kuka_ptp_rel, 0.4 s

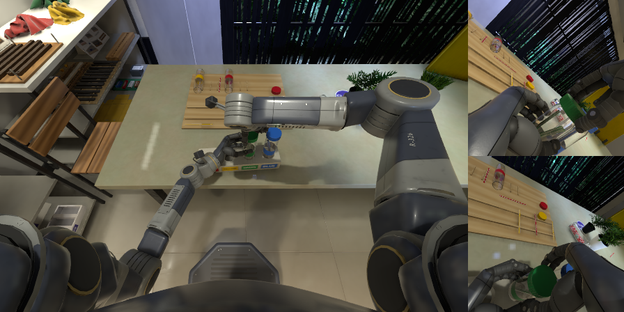R joints 15 87 -98 95 52 -97 112, 501 -58 181, -1 0 -100, 85 -52 -1, 56, tips 15 10 124, 24 81 125, 6 81 125, -10 42 56, -22 41 51. L joints 32 8 -51 74 116 -34 -25, 505 -55 122, 6 -100 0, -100 -6 -4, 41, tips 16 -18 124, 21 -74 126, 5 -74 125, -13 -74 121, -27 -70 109. Torso joints 572. Base. Head 0 57. Camera 103 1 670, 54 0 -84, 0 -100 0

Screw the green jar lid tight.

R: PTP_REL {A1 15.74, A2 0.70, A3 -1.35, A4 8.19, A5 -0.93, A6 29.13, A7 -38.77}
R: GRIP(59.8)
R: SET_index({index_x 0.2, index_y 0.1, index_z 0.0})
R: SET_ring({ring_x 0.0, ring_y -2.1, ring_z 4.5})
R: SET_little({little_x -0.8, little_y -0.4, little_z 3.3})
L: GRIP(25.7)
